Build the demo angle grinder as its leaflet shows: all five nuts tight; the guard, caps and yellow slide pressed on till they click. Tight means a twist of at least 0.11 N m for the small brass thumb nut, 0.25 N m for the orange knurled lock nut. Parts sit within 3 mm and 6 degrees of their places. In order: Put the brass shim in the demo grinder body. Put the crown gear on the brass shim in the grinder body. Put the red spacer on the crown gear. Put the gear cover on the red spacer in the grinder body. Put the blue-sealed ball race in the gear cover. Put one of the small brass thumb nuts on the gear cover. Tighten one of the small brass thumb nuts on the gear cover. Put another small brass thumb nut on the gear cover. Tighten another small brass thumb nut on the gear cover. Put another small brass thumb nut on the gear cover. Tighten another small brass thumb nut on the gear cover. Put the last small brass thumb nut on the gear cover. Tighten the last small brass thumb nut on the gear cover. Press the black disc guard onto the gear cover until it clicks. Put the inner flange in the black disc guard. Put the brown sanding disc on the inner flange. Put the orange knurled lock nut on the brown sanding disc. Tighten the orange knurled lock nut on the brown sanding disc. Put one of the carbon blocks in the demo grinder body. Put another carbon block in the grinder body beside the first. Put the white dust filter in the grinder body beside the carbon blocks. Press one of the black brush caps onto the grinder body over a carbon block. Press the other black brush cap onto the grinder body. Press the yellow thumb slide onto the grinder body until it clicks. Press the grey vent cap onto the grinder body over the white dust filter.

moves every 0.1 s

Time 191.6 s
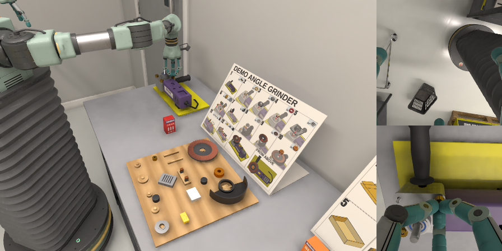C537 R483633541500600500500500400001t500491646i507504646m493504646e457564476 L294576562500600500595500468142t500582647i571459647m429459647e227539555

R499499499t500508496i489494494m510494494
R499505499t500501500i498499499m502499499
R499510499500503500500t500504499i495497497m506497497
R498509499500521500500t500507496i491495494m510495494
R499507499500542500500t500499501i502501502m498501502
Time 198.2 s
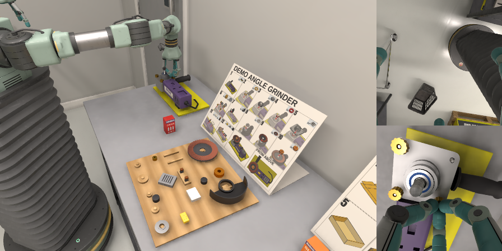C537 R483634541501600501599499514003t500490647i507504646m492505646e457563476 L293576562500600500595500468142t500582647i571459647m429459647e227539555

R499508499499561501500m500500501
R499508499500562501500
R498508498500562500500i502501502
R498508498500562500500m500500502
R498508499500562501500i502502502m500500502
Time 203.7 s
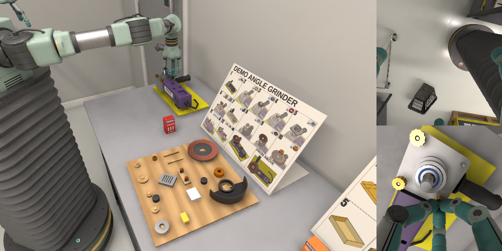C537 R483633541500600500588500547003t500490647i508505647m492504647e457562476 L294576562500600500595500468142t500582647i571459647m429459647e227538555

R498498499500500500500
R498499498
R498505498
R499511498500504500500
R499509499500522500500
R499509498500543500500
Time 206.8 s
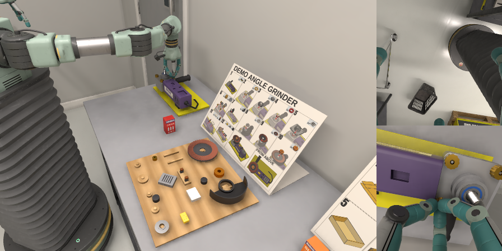C537 R483634541500600501488499599001t500490647i507502646m493505646e457571475 L294576562500600500595500468142t500582647i571459647m429459647e227538555

R498496501499516500500i503510504
R499495501500484499500i503510503m498500501
R499495500500458500500i503509502
R498496498500444500500i500499499m500499500
R497497497500439500500i502495499m501500500
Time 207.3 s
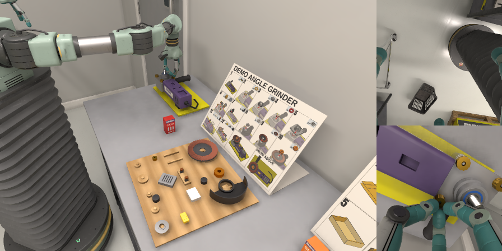C537 R483633542499600500446500584005t500491647i507510648m491505647e457569475 L294577562500600500595500468142t500582647i571459647m429459647e227538555

R496498498500438499500i503495500
R498498499500439499500i501496499
R499498500500439500500
R500498500500439500500
R499499499500439500500
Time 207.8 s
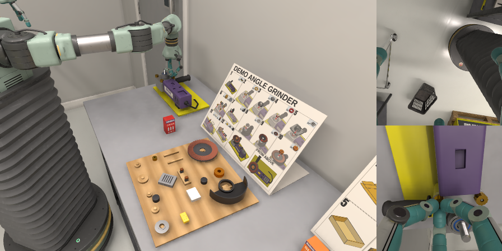C537 R483633541500600500400500500003t500491647i509505647m492505647e457567475 L294576562500600500595500468142t500582647i571459647m429459647e227538555

R498499499500439500500
R498498499500439500500
R498498499500438500500
R499498499500438500500
R498499499500439500500
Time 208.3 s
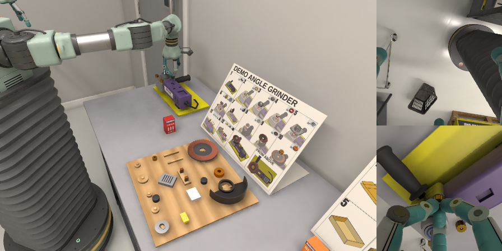C537 R483633541500600500446499416003t500491647i509505647m492505647e457565476 L294576562500600500595500468142t500582647i571459647m429459647e227538555

R499498499501439500500m499500500
R499498499500439500500
R499498499500439500500
R498498499500438500500
R499498499500438500500
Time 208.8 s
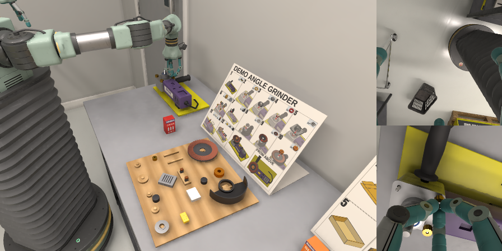C537 R483633541500600500541500409003t500491647i509505647m492505647e457564476 L294576562500600500595500468142t500582647i571459647m429459647e227538555

R499498499500439500500
R499499499500439500500
R498498499500439500500
R498498499500439500500
R499498499500439500500
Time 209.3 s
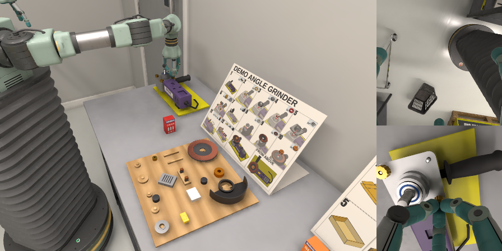C537 R483633541500600500599500484003t500491647i509505647m492505647e457562476 L294576562500600500595500468142t500582647i571459647m429459647e227538555

R499499499500439500500
R499499499500442500500
R499498499500460500500
hold
hold
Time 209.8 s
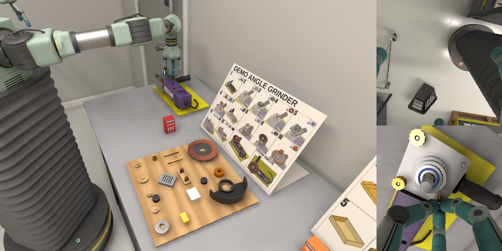C537 R483633541500600500588500547003t500491647i509505647m492505647e457561476 L294576562500600500595500468142t500582647i571459647m429459647e227538555

hold
R498505499
R498511499500504500500
R498511498500522500500
R498508498500543501500
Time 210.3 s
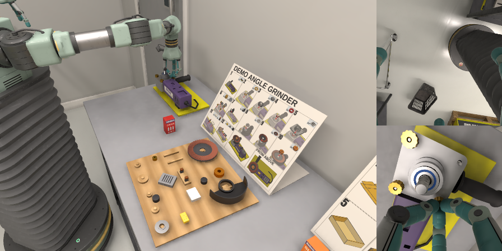C537 R483634541501600500595499532002t500491647i509505647m493504645e457562476 L294576562500600500595500468142t500582647i571459647m429459647e227538555

R498508499500557501500t500499500
R498508499500561501500
R498508499500562501500i499499500m499501502
R498508499500562501500
R498508499499562500500m498501502
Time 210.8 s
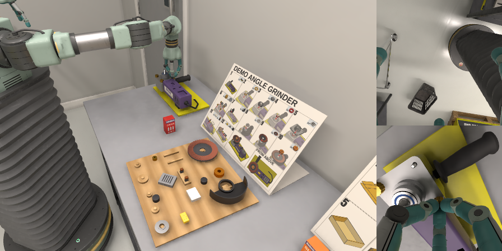C537 R483634541500600501580500440003t500491646i509505647m493505645e457564476 L294576562500600500595500468142t500582647i571459647m429459647e227538555

R498508499499562500500i498499499
R498508500500562500500m497501503e498503503
R499508499500562500500e499503503
R499508499500562500500e499505502
R500508499500562501500i497498499
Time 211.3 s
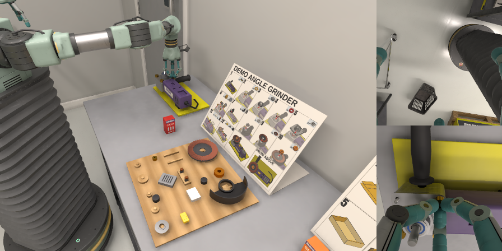C537 R482634541501600500493500400003t500490646i510505647m494505645e457564476 L293576562500600500595500468142t500582647i571459647m429459647e227538555

R500508499500562501500m495501504
R500508499500562500500i496498499
R500508499500562500500m494501504
R500508498500562500500i495498498
R499508500499562500500i497499499m491500504
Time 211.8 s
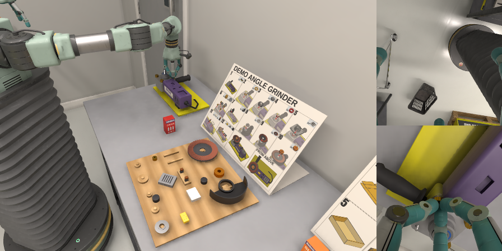C537 R483634541499600501413500451001t500490647i509504647m496505646e457566475 L294576562500600500595500468142t500582647i571459647m429459647e227538555

R499508500498562500500i499500499m490501504
R500507500499562500500m489501504
R500507499499562500500m487501505
R500507499499563500500t500501500
R500507499499562500500m486501505
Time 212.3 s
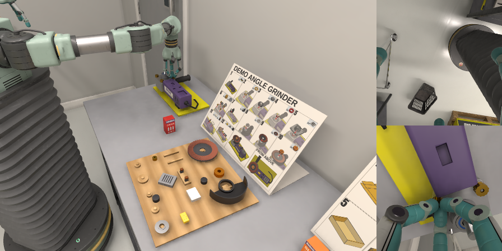C537 R482634541500600500412500547001t500490646i510504647m496504645e457568476 L293577562500600500595500468142t500582647i571459647m429459647e227538555

R500507499499562500500m485501505
R500507498500562500500m484501506
R500507498500562500500m484502506
R500506498500559500500m484502506
R500501499499541500500i499504501m484501506
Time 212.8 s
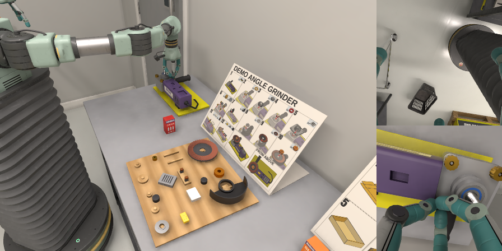C537 R483634540500600501487499599004t500489647i509497645m493507646e457570474 L293576562500600500595500468142t500582647i571459647m429459647e227538555

R500496501499516500500i498509501
R499495502498484499500t500502499i499510501m485498504
R498496501499459499500i499508501m501499499
R497496499500444500500m510499496
R497497497500440500500i503502502m512500496
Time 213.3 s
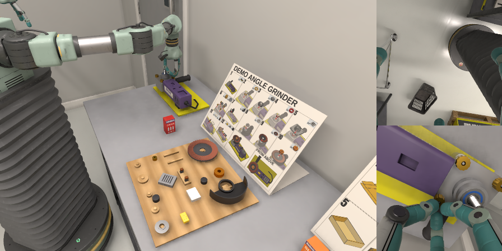C537 R483633542499600500446500584006t500491646i505508646m486505648e457569475 L294577562500600500595500468142t500582647i571459647m429459647e227538555

R497497497500439500500
R499497498500439499500i502497500
R499499500500438500500
R499499500500438500500i500496499
R499499500500439500500
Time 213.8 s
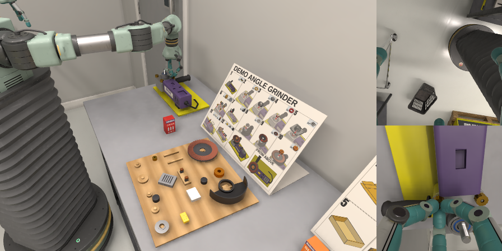C537 R483633541500600500400500500003t500491646i508505647m491505647e457567476 L294576562500600500595500468142t500582647i571459647m429459647e227538554

R498498499500439500500i500499500
R498498498500439499500
R498498498500439500500
R499498499500439500500
R498499499500438500500
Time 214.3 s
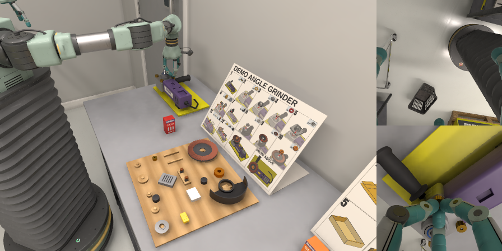C537 R483633541500600500445500416003t500491646i508505647m492504646e457565476 L294576562500600500595500468142t500582647i571459647m429459647e227538555

R498499499500438500500
R499498499500439500500
R499498499500439500500
R499498499501439500500
R499498499500439500500
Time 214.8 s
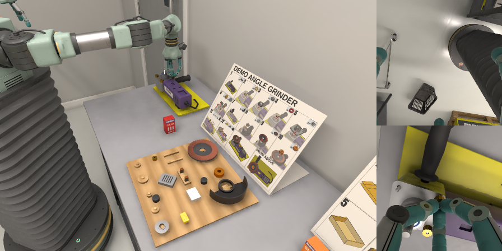C537 R483633541500600500541500409003t500491646i508505647m492505646e457564476 L294576562500600500595500468142t500582647i571459647m429459647e227538555

R499498499500439500500
R498498499500439500500
R499498499500438500500
R499498499500438500500
R499498499500439500500
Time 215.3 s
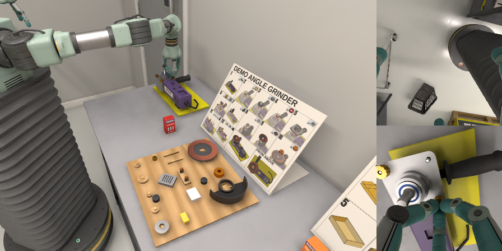C537 R483633541500600500599500485003t500491646i508505647m492505646e457562476 L294576562500600500595500468142t500582647i571459647m429459647e227538555

R498499499500439500500
R499499499500443500500
R499498499500461500500
R499498499500482500500
R498498499500495500500
